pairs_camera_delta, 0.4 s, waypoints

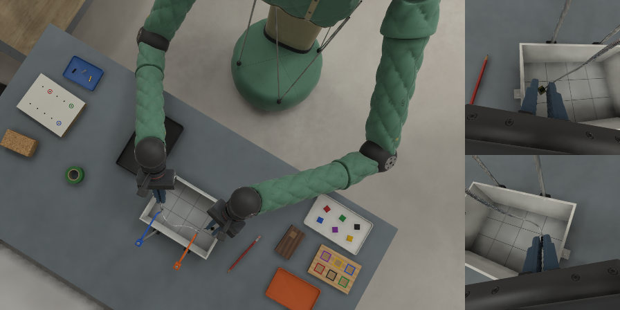R -233 142 1050, -2 71 70, -100 -2 -1, 5. L -64 240 1043, -48 52 71, -70 -72 5, 15. Camera 1174, 1 -8 -100

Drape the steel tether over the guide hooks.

R: position x=+0 y=+0 z=+0 rotation rx=-0.4 ry=+0.0 rz=+0.0 grip=+31 | L: position x=+0 y=+1 z=+1 grip=+21
